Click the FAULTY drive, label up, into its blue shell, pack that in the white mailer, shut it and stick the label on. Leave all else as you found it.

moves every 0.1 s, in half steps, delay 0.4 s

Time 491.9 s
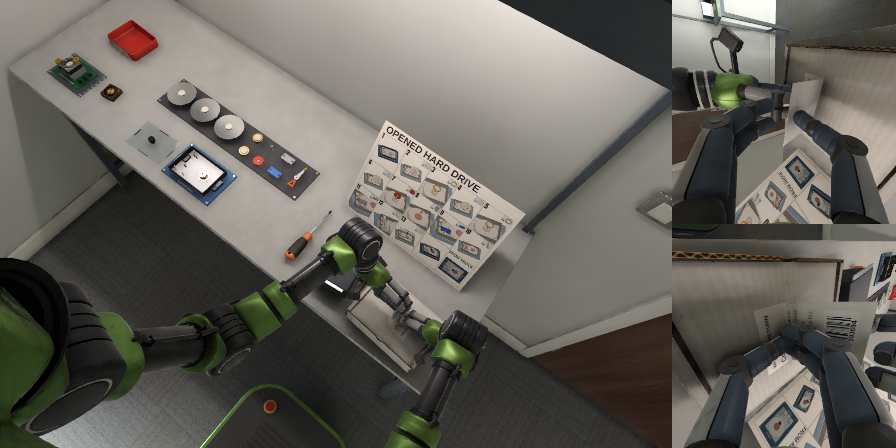C566 R562776303450574545444433549000t500501642i512506646m488506648e536710213 L555759308563554444460584536021t500520645i512481647m488483646e460708278

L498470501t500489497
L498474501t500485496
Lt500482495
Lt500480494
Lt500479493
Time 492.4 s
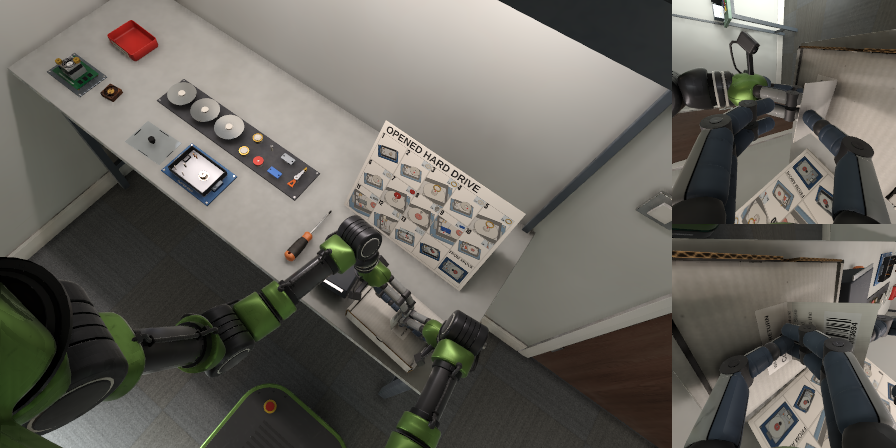C566 R562776303450574545444433549000t500502642i512506646m488507648e536710213 L555755307565551443462586534032t500531648i512481647m488483646e459709278

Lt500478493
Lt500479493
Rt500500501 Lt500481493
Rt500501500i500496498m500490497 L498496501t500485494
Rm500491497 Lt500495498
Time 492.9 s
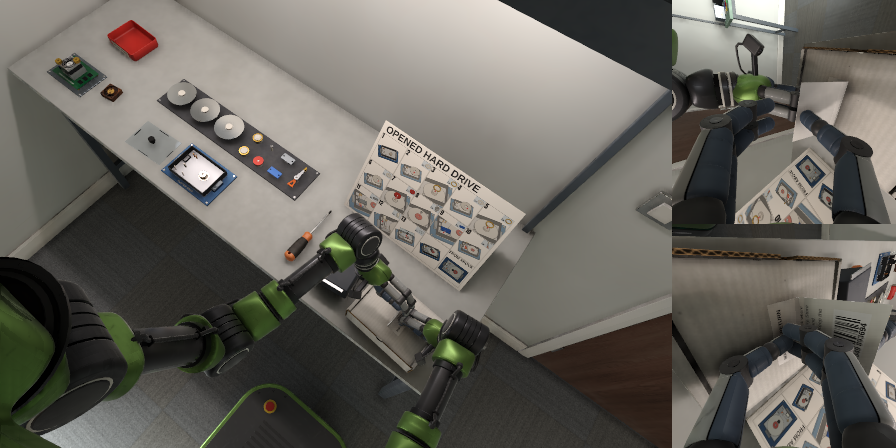C566 R562776303450574545444432548000t500501642i512507647m488509648e536710213 L555753307565551443462586534027t500526647i512481647m488483646e459708278

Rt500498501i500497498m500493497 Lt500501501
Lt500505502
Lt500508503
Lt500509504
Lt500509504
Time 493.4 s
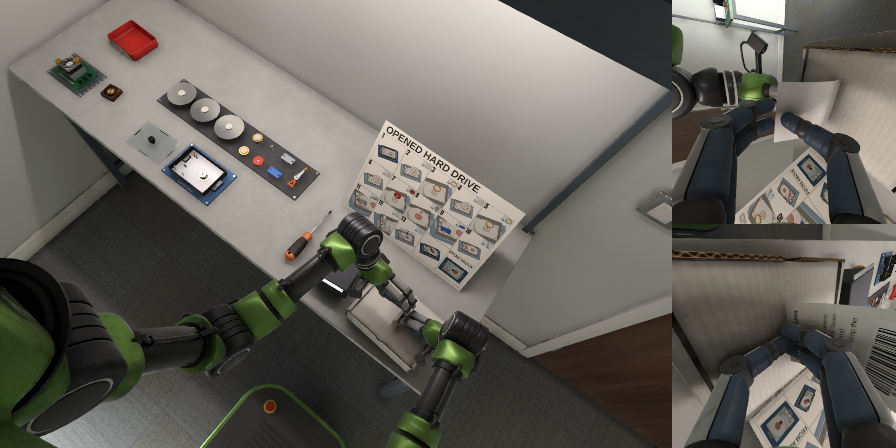C566 R562776302450574545444433549000t500502642i512506646m488506647e536710213 L556752308565551443463586534006t500505640i512481647m488483646e460708278

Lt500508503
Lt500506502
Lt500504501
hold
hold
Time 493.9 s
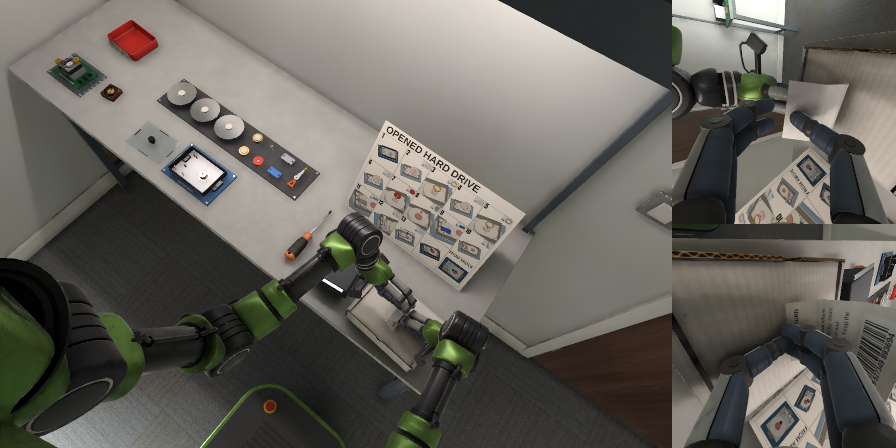C566 R562776302450574545444433549000t500502642i512507646m488506647e536710213 L555753308565551443462586534017t500516645i512481647m488483646e460708278

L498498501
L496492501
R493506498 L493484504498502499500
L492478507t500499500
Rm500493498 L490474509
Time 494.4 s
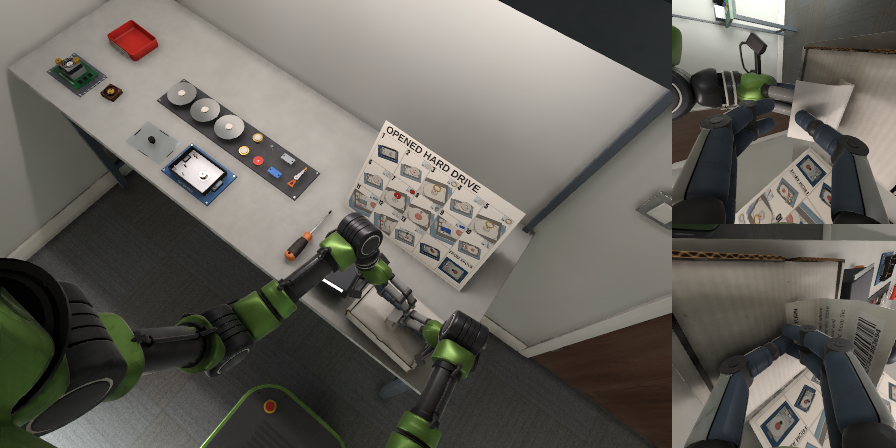C566 R562776302450574545444433549000t500502642i512507646m488506647e536710213 L555753308565551443462586534022t500521646i512481647m488483646e460708278

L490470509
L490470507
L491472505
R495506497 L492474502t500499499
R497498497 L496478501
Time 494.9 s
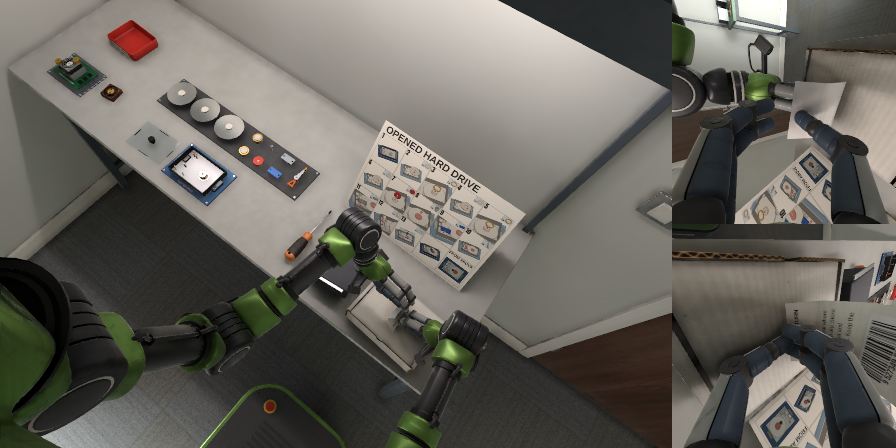C566 R562776302450574545444433549000t500501642i512507646m488506647e536710213 L554749309564550442463587533021t500520646i512481647m488483646e459708279

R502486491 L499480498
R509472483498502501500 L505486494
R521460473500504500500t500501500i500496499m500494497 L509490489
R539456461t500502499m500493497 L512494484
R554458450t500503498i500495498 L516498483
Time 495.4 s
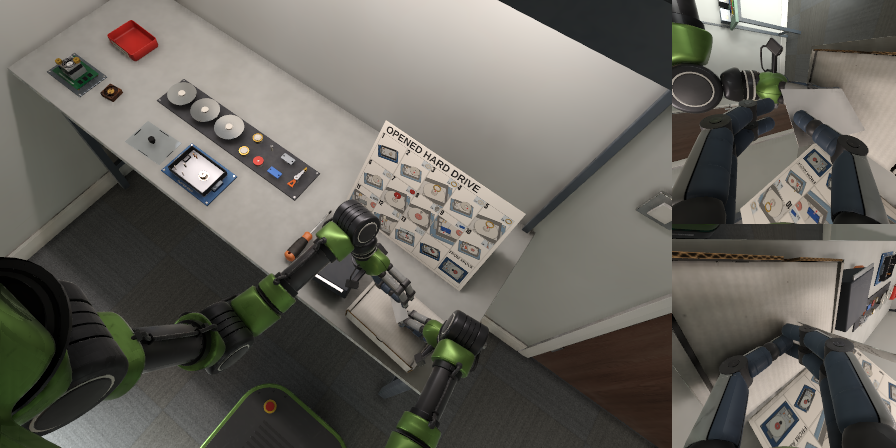C566 R562776302450574544444433549000t500500642i512506646m488506647e536710213 L553743310564550442463587533020t500519645i512481647m488483646e459708279

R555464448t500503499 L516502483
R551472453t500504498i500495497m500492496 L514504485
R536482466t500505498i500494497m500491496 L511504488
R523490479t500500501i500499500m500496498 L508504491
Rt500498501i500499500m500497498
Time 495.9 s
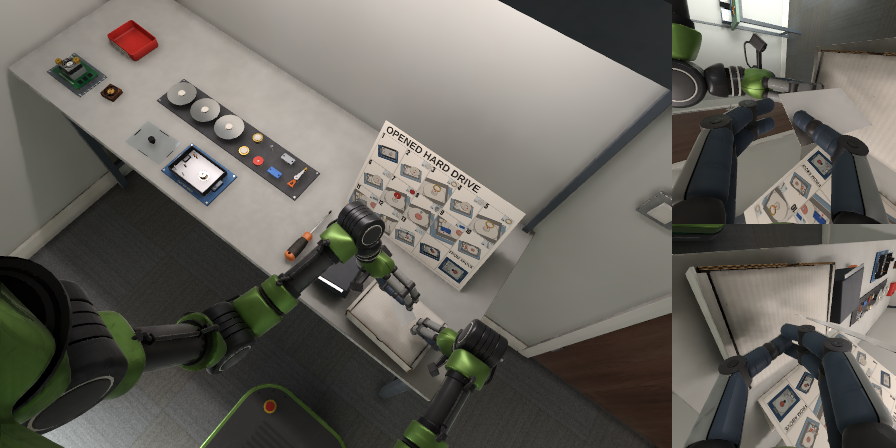C566 R569768295451574545445433550000t500500643i512505646m488505647e536711209 L555742308564550442463587533020t500519645i512481647m488483646e460708279

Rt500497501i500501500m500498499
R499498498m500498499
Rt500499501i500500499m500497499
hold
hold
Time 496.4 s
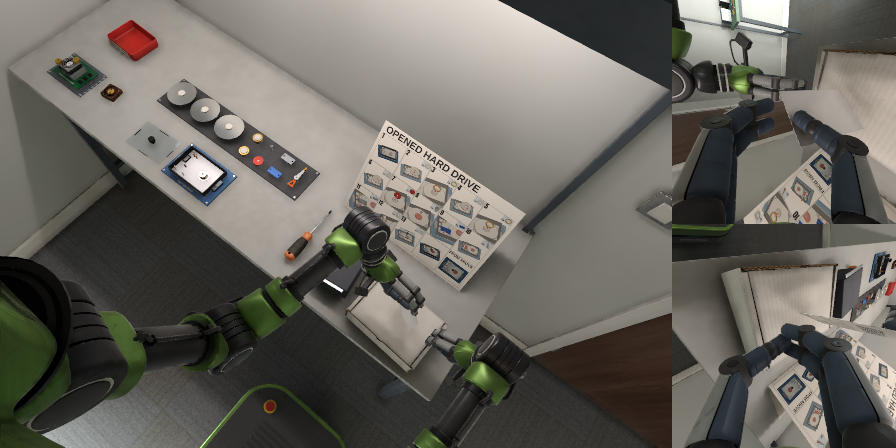C566 R576765289451574545445433550000t500499643i512505646m488505647e537711207 L558743306564550442463587533020t500519645i512481647m488483646e461708279

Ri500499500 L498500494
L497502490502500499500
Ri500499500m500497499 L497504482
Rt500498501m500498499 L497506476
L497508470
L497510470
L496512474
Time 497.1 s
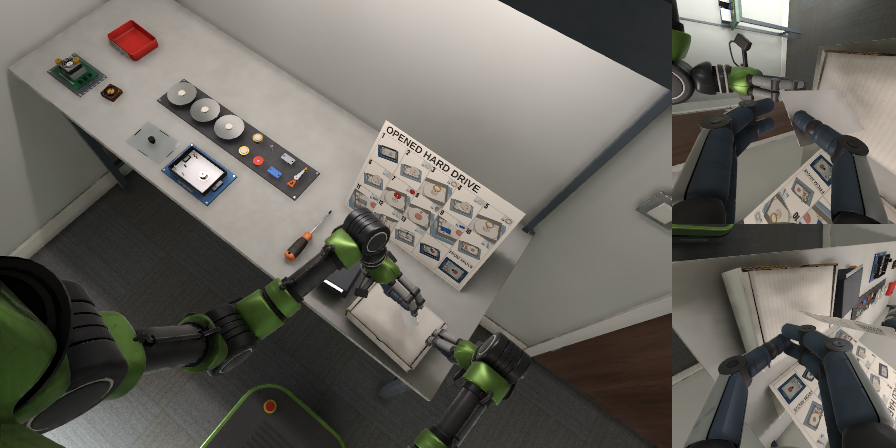C566 R576765289451574545445433550000t500498644i512506646m488505647e537711207 L558743305564550442463587534020t500519645i512481647m488483646e461708278

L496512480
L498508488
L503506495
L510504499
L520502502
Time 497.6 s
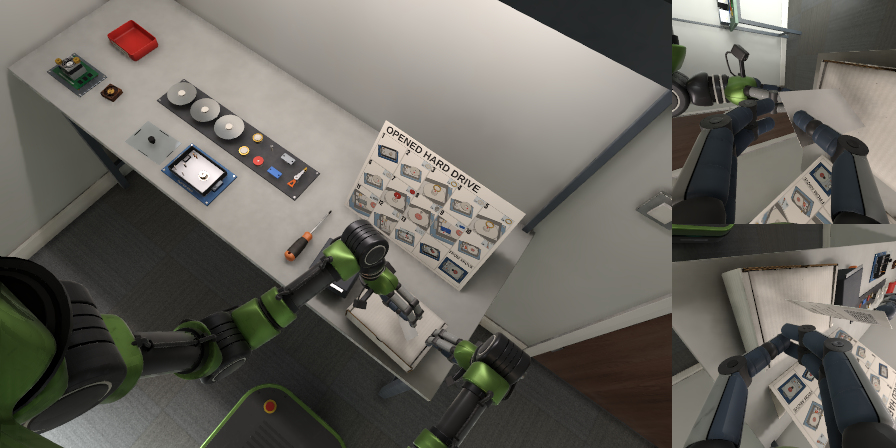C566 R576765289451574545445433550000t500498644i512506646m488505647e537711207 L557745299564550442463587534020t500519645i512481647m488483646e458709275

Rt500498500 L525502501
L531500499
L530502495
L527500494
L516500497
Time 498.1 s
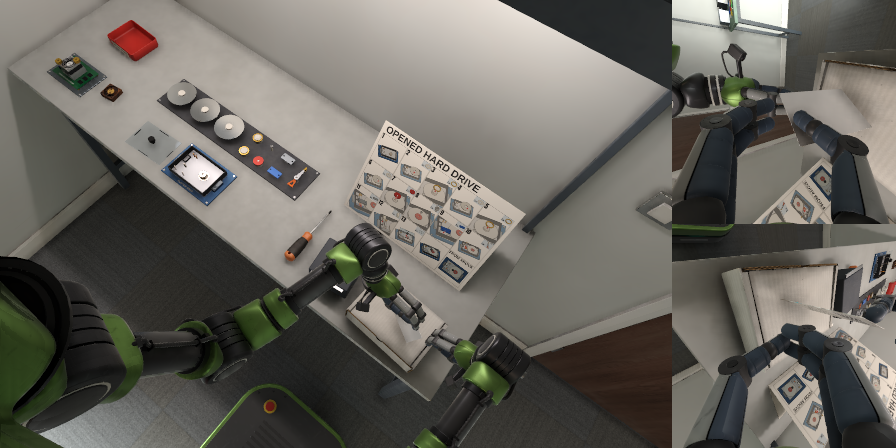C566 R576765289451574545445433550000t500498644i512506646m488505647e537711207 L560747299564550442463587534020t500519645i512481647m488483646e459709275

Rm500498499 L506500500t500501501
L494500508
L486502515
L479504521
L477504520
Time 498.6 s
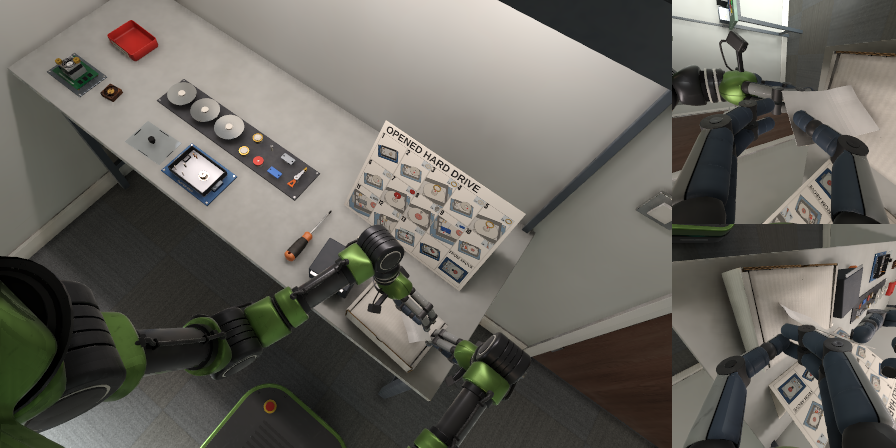C566 R576765289451574545445433550000t500497643i512506646m488505647e537711207 L565747298564550442463587534020t500519645i512481647m488483646e463708277

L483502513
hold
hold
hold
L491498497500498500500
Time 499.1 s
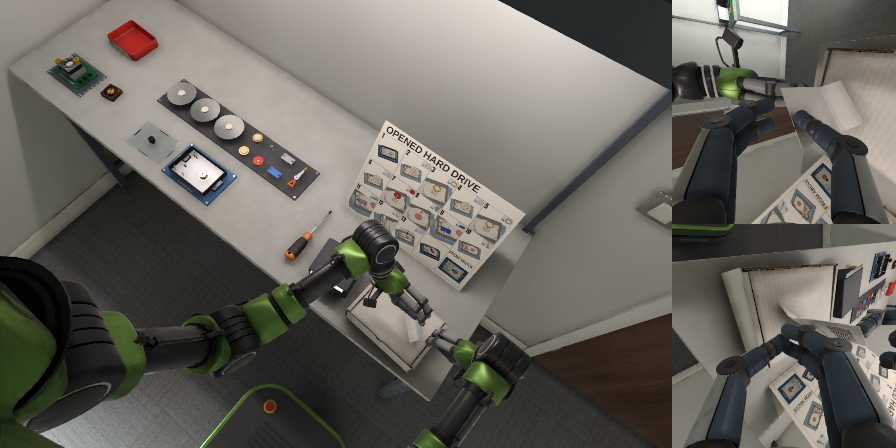C566 R576765289451574545445433550000t500497643i512506646m488505647e537711207 L563748302564550442463587534021t500520646i512481647m488483646e463708277

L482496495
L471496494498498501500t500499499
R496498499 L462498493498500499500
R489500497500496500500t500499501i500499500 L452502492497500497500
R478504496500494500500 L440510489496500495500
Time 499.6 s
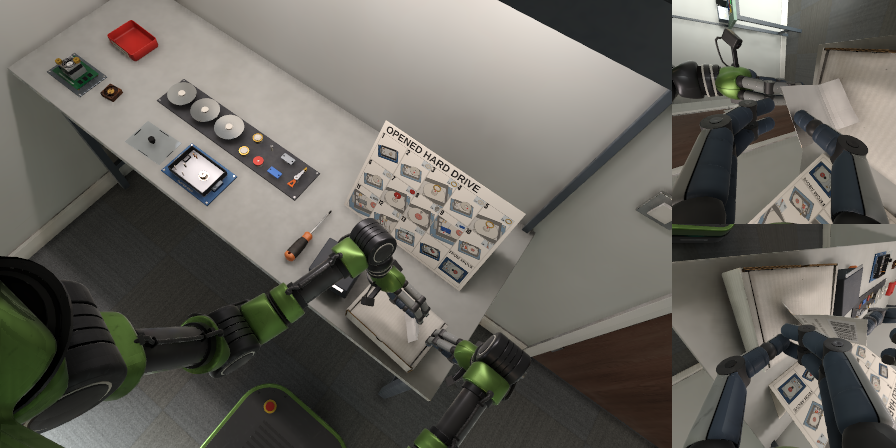C566 R576765289451574545445433550000t500497643i512506646m488505647e537711207 L561748302565550442463587534021t500520646i512481647m488483646e462708278

R463508494500490500500 L434520488496500495500
R450512492500486500500i500499499 L430528488496500495500
R443514492500484500500 L436536488496500495500
R445516489500484500500 L445540489496500495500t500501501
R452512493500486500500 L458540492
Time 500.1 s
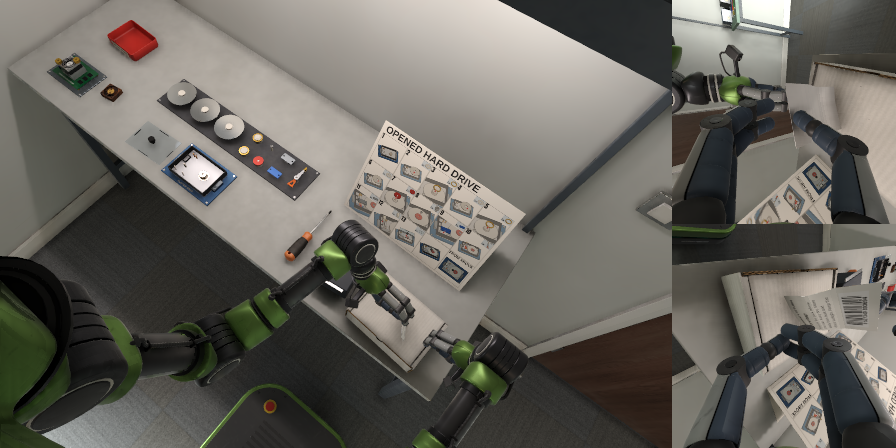C566 R574766289450574544444433549000t500497644i512505646m488505647e536711207 L552749301566548442464588532020t500519645i512481647m488483646e455710274

R462510493500490500500 L471536494
R478506496 L484532496
L495528497
L499518498
R498498499
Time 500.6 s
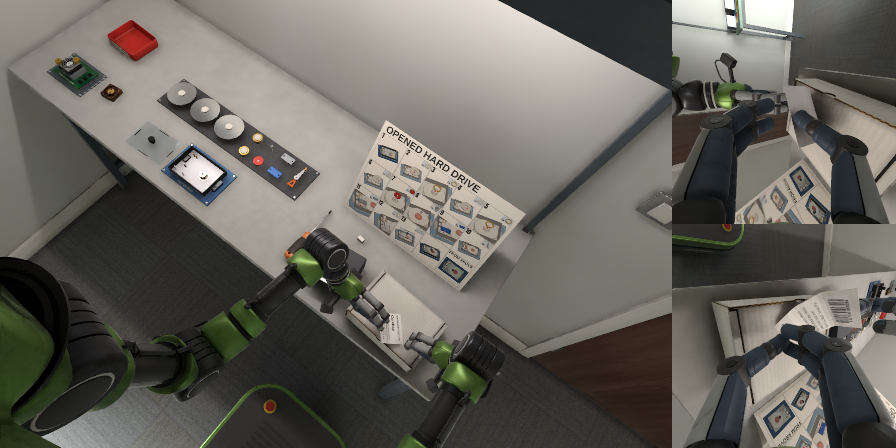C566 R563769287445575538439433543000t500497644i512505646m488505647e532712204 L540757299567544441467590529021t500520646i512481647m488483646e446713268

hold
hold
hold
Lt500499499
hold
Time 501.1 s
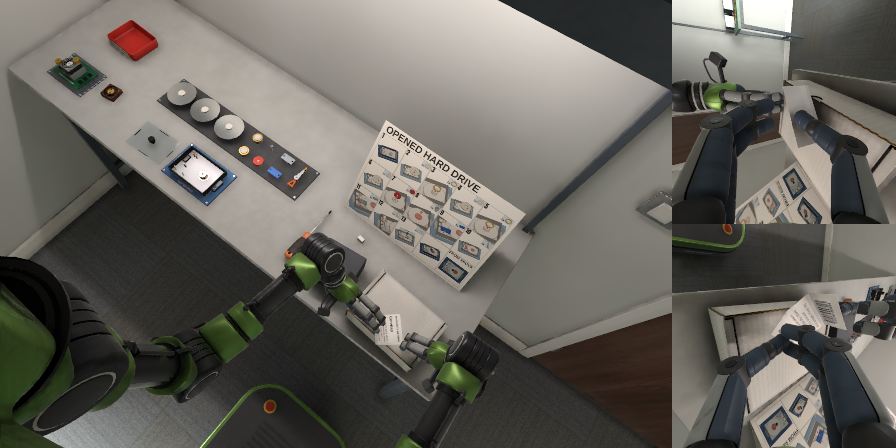C566 R561769287445575537438433542000t500497644i512505646m488505647e531712203 L539762299567544441467590529021t500520646i512481647m488483646e445713267

R499498498
hold
hold
R493506498494500502500t500499500
R485514500491500505500
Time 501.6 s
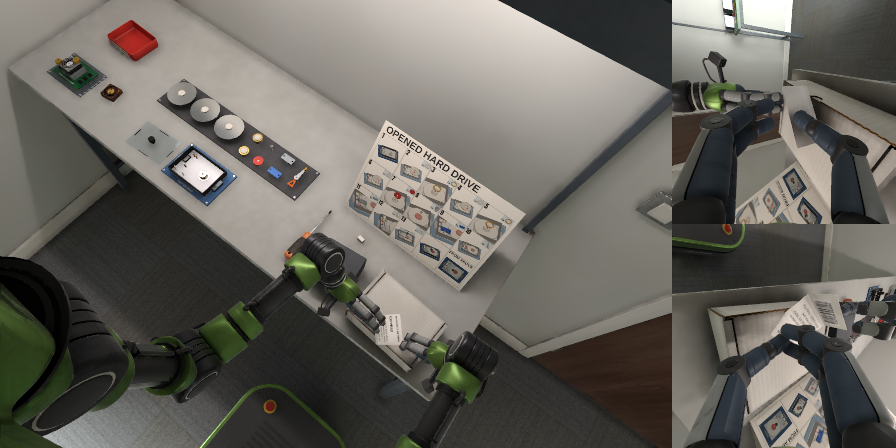C566 R561769287445575537438433542000t500497644i512505646m488505647e531713203 L539762299567544441467590529020t500519645i512481647m488483646e445713267

R482522503485500505500 Lt500501501
R482526503484498503500
R486528502488498502500
R491526498
R495520497
R498516499
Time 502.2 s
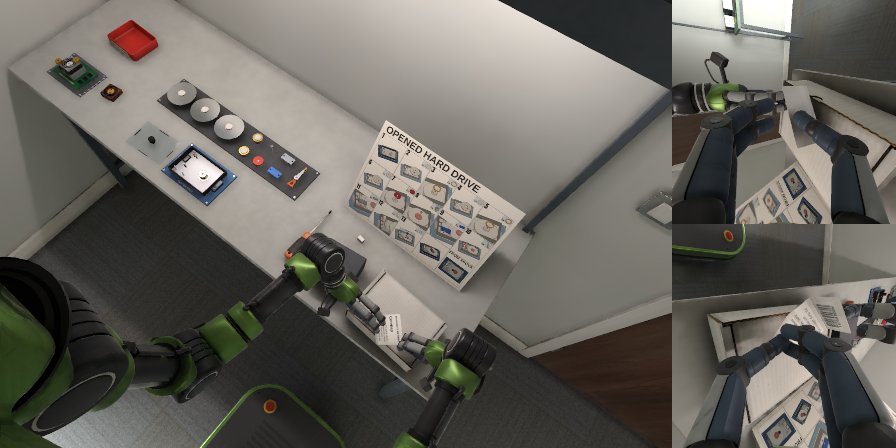C566 R559771287443575534440434545000t500497643i512505646m488505647e532712205 L539762299567544441467590529020t500519645i512481647m488483646e445713267

R498512499t500501500i500498499m500495498 L501500504498502501500t500499500
Rt500501500 L505502509498506501500
Ri500497499 L510504518498510501500
L511506524500514500500
Rt500501501m500493498 L512504528500516500500
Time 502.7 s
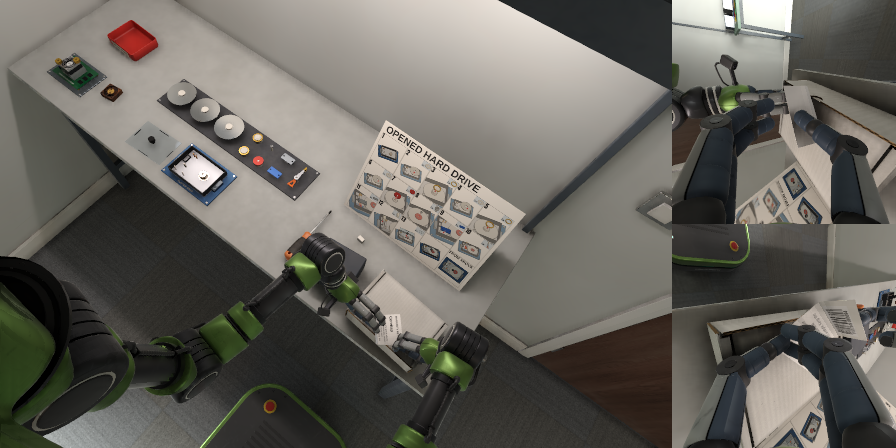C566 R558776288442576529440436547000t500498642i512505646m488505647e533711207 L539761299567544441467590529021t500520646i512481647m488483646e445713267

L514500527500516500500
L513498521500514500500
L510498514t500501499
hold
L503498503502502499500
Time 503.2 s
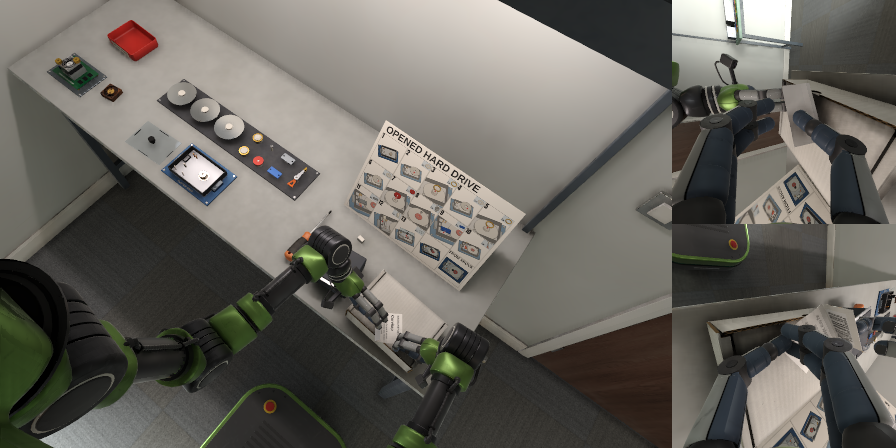C566 R558776288442576530440435547000t500500642i512506646m488507648e533711208 L541762302562543435469590531020t500519646i512481647m488483646e450711273

Lt500502500
hold
Lt500500501
hold
hold
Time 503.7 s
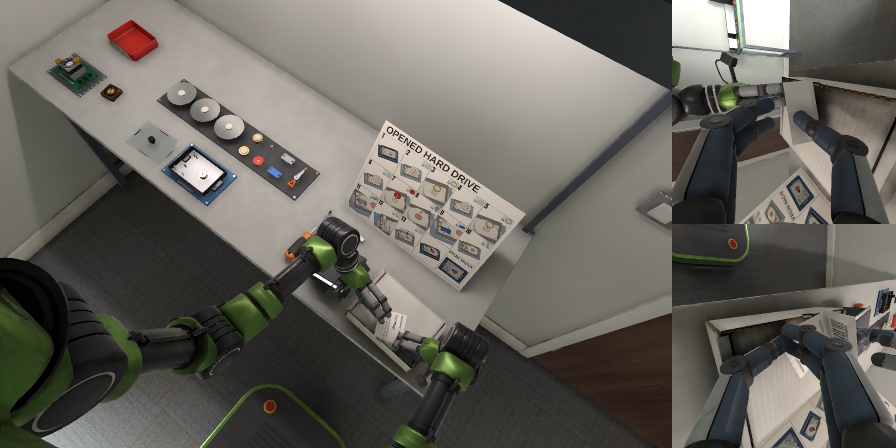C566 R558776288442576530440435547000t500501643i512506647m488508648e533711208 L543762305558543431472590533020t500519645i512481647m488483646e455710278

R496506495 L503500503500504500500t500499500
L509500510500508500500
L515500516502514499500
L520500519502518499500
R496506495 L525500520501522502500
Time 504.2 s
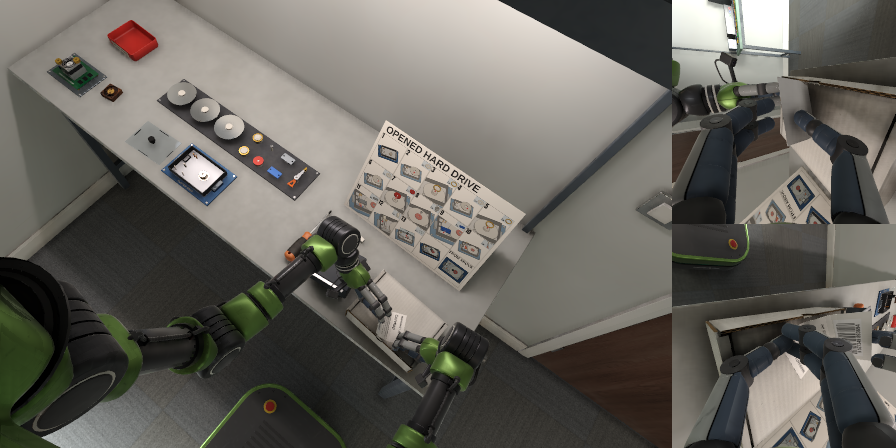C566 R558776288442576530440435547000t500501643i512506647m488508648e533711208 L543762305558544431472590533021t500520646i512481647m488483646e455710278

L526498517501522502500
L526498517500520500500
L523498514500518500500
L517498509500514500500
R496504495
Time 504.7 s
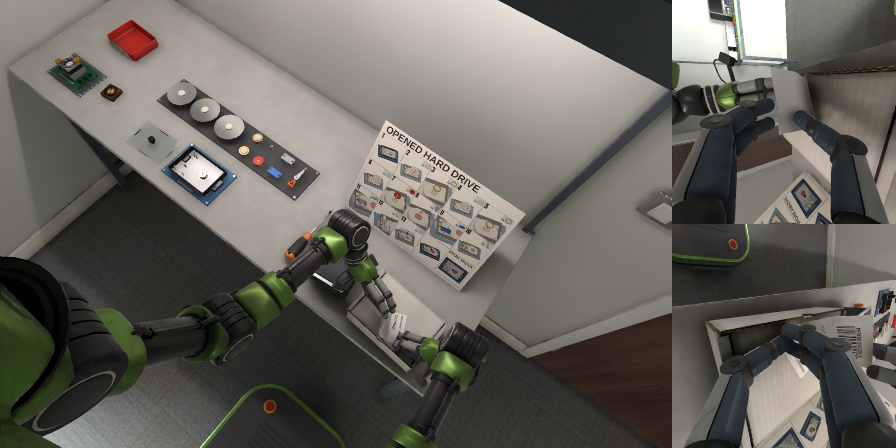C566 R558776288442576530440436547000t500501643i512506647m488507648e533712208 L546763308550544425476590536020t500519646i512481647m488483646e462706284

R496494495 L504498501502504499500
R497484497498502501500
R508478512506508498500
R519478530513516496500t500499500i500498499m500496498
R524488545517520495500i500498499
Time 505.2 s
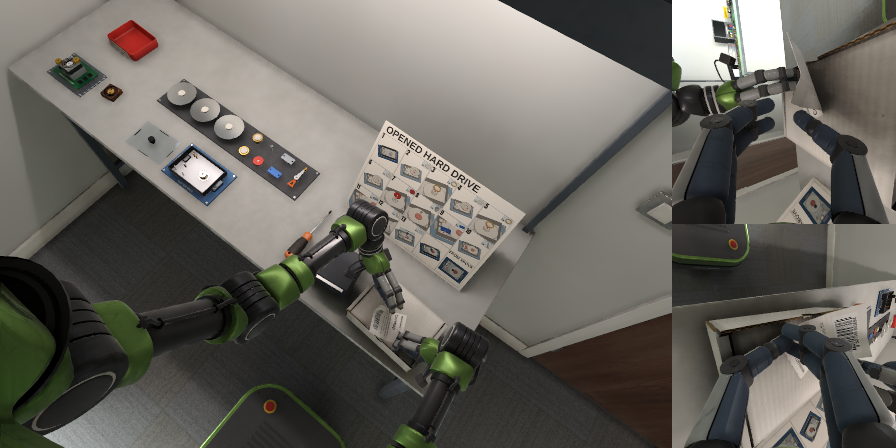C566 R558776288442576530440436547000t500501643i512506647m488507648e533712207 L551763311540544419480590539020t500519646i512481647m488483646e471700292

R523496548515522495500t500501500i500497499m500496498
R515500535510516497500t500503499i500496498m500494497
Rt500504499i500495498
Rt500503499i500496498
Rt500499501i500499500m500497499
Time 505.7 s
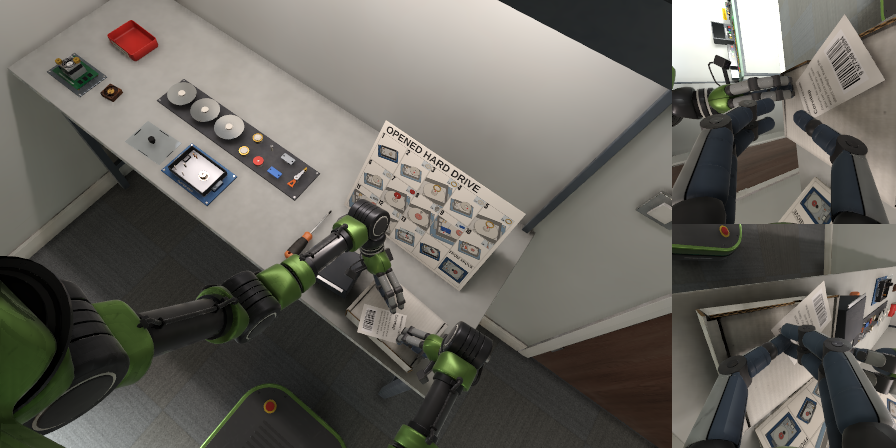C566 R560773292446575538442434548000t500498644i512506646m488504647e533712207 L551763311540544420481590539020t500519646i512481647m488483646e471700292

Rt500498501i500500499m500498499
Rt500498501i500500499
Rt500498501i500500499m500499499
Rt500498500i500499500m500498499
Rt500499500
Ri500498500
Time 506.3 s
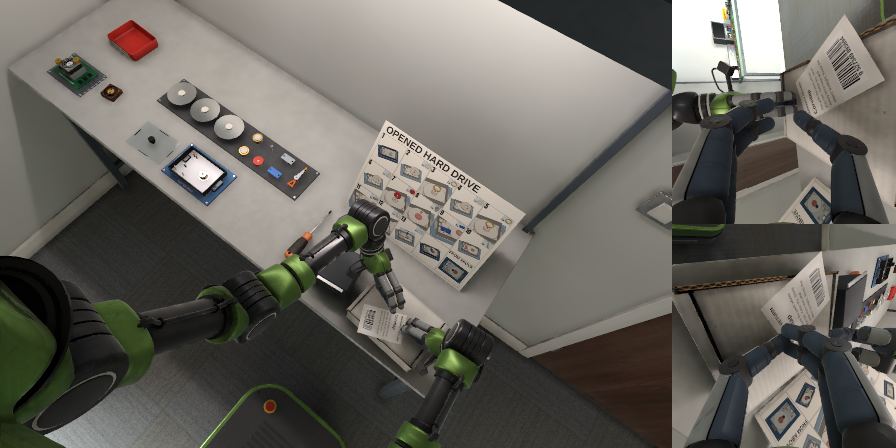C566 R563773297450574545445433549000t500498644i512506646m488505647e534711208 L551763311540544420480590539020t500519646i512481647m488483646e471700292

Rm500497498
hold
Rm500498498
Rm500498499
hold
Ri500498499 Lt500496500i500505500m500503501
L494500493502496501500t500494500i500506500m500504501
L488500489505492503500i500506500m500505500
L477500480511482503500t500494500i500506500m500506500
Rm500498499 L467500472518474503500t500494500i500506500m500506500
R508496493 L457502463522464504500t500494500i500506500m500506500
R521494487 L451502456525458505500t500494499i500507499m500506499
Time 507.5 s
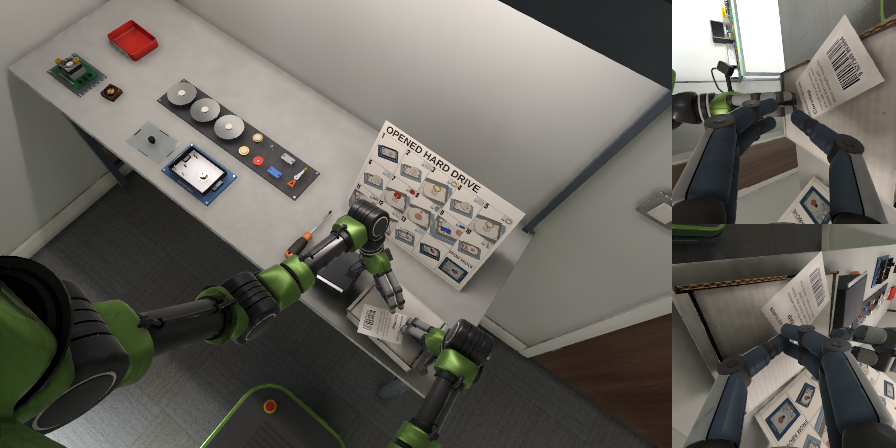C566 R563773297450574545445433549000t500497644i512505646m488505647e534711208 L551763311541545420480589540013t500515646i512485647m488485647e471700291

R532498482 L450506452527452507500t500496498i500504498m500504498
R537508483499500498500 L453510449526448505500t500487494i500511495m500511495
R529516485 L460514451524446503500t500479487i500517491m500518491
R520520490 L465516454521448502500t500476484i500520489m500520489
R508518493t500499500 L471516459521452500500t500483490i500514493m500514493
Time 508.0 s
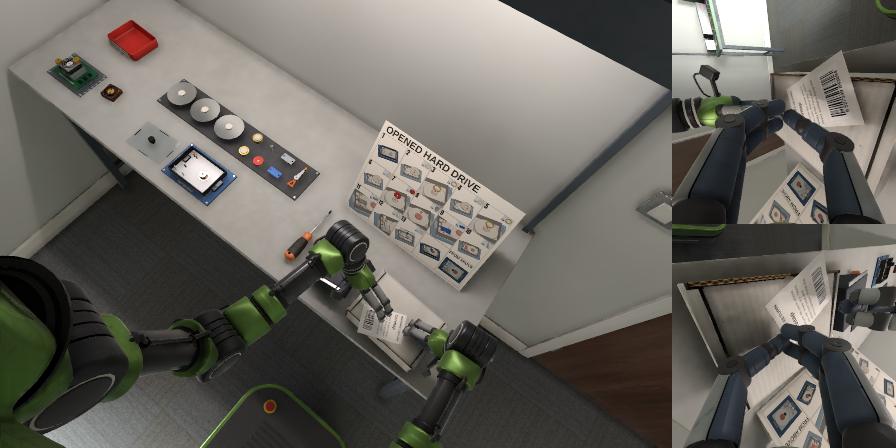C566 R565773296450574545445433549000t500497644i512505646m488505647e534711208 L543764305556557440466582546000t500507645i512494647m488493647e455710276

R501514498 L473516460518454499500t500491495i500508496m500508496
Rt500501499i500496498m500495498 L476516463516456499500t500498499i500503499m500502499
Rt500498501i500497499m500497499 L479518465516460499500t500504502i500498501m500497501
Rt500497501i500498499m500498499 L482524468515462500500t500504502i500497501m500497501
L483534472513466500500
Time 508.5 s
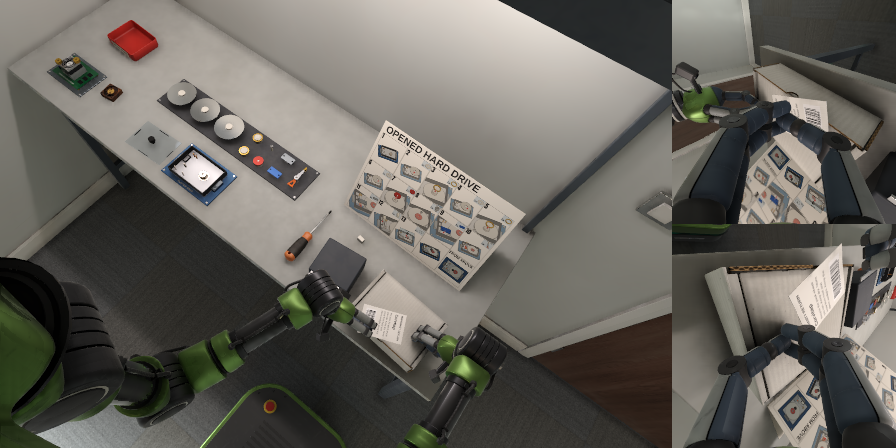C566 R570776293450574544444433549000t500499643i512506646m488505647e536711209 L536767296571566476447573544000t500500641i512499644m488499644e434714257

L487548479510476499500
Ri500498499 L491560490
L496548501502496499500
L500528508
L504508513
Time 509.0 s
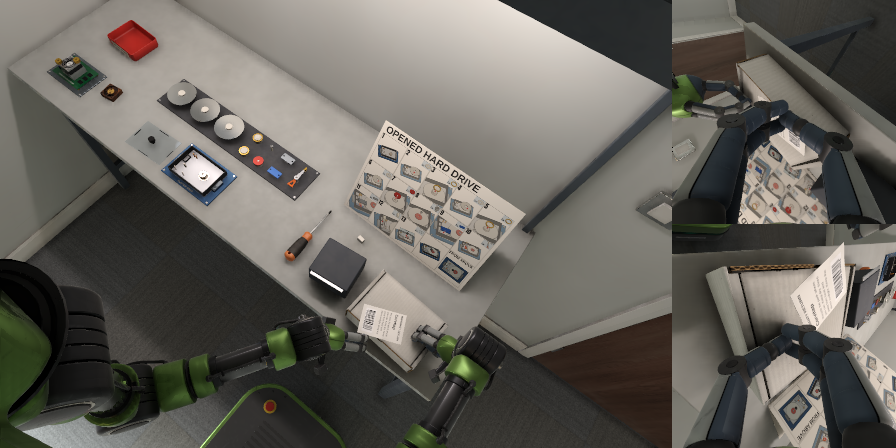C566 R570776293451575544444434550000t500500642i512506646m488506647e536711209 L531773290574567505436568535000t500503643i512496646m488496645e421713253

Rt500496502 L504498513
Rm500498499 L505492515
L503490516
L503488516
L502486514
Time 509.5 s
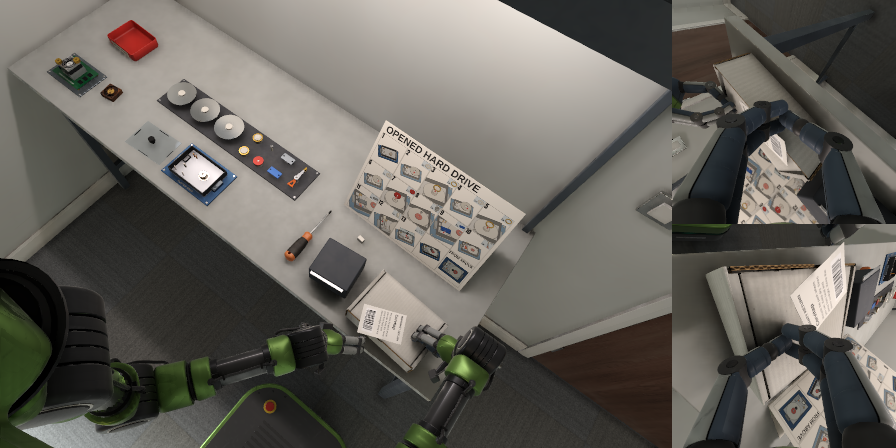C566 R570776293451575544444434550000t500500642i512506646m488506647e536711209 L531780291574566509435568534000t500504643i512496646m488496645e421713253

L503490510
hold
hold
hold
Ri500498499 L498500494494502495500
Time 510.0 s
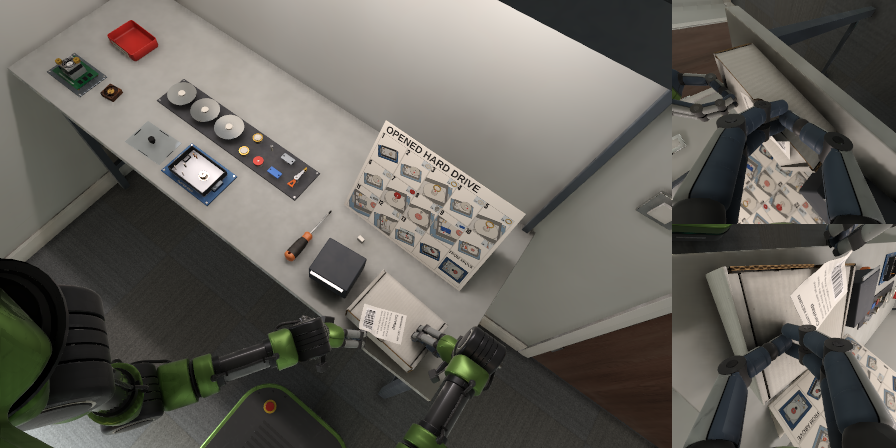C566 R570776293451575544444434550000t500500642i512506646m488506647e536711209 L531778294574567509435568534000t500504643i512496646m488496645e422713253

L497502489487504491500t500506501i500496501m500495501
L493502483477508486500t500514502i500488502m500488502
L493502483467512481500t500518501i500483501m500484501
Rt500496501m500498499 L495500489461516476500t500514501m500486500
L497498497461516474500m500492500
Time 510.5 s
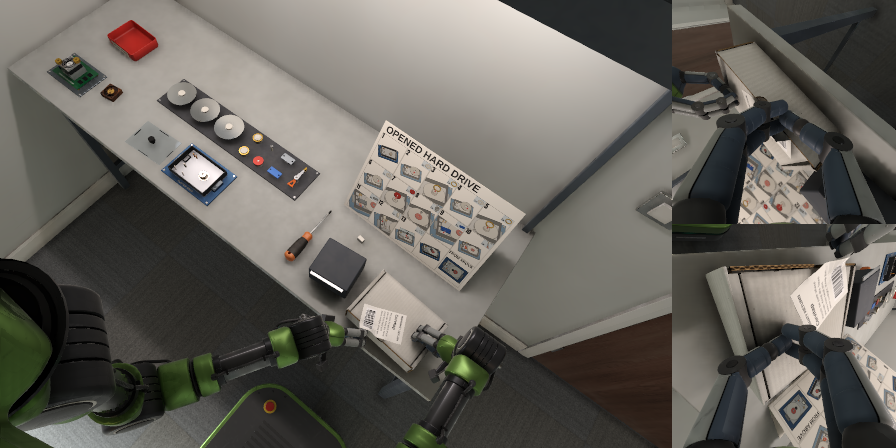C566 R570776293451575544444434550000t500500642i512506646m488506647e536711209 L532778294575566507436570533000t500504643i512496646m488495645e423713253

L499496502468512478500
Ri500499500 L499496502476510484500i500499500
L500498500485506492500
L500498500t500499501i500501500m500501500
hold
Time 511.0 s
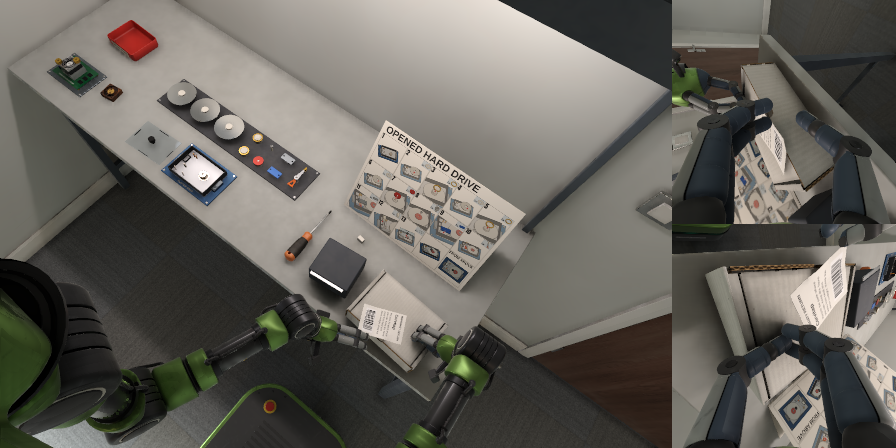C566 R570776293451575544444434550000t500500642i512506646m488506647e536711209 L531778291583553484450585518026t500522645i512479647m488479647e423713250

Lt500499500
Ri500498499
hold
Rt500495502
L500500500t500496500i500505500m500504500
L500498508t500495500i500506500m500505500
L503496518t500495500i500506500m500505500
